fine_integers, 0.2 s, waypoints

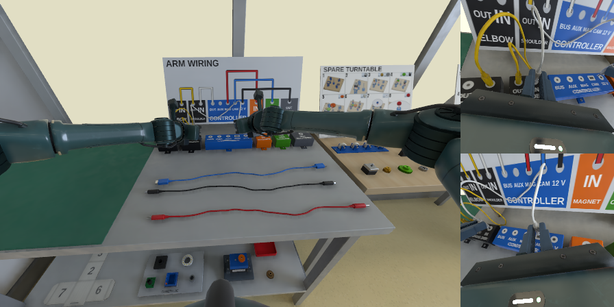R 697 -68 88, 81 34 -47, 39 -92 0, 11. L 696 107 69, 86 -23 -46, -26 -97 0, 11. Base. Camera 116 -4 377, 81 -4 -59, -5 -100 0
69731,-6786,8754,-24804,-5023,-14871,1064,69608,10741,6883,25513,-3321,15523,1061,0,0,0

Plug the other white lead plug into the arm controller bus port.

69765,-6820,8735,-24812,-5064,-14886,46,69607,10743,5823,25580,-3457,15465,0,-30,0,-1
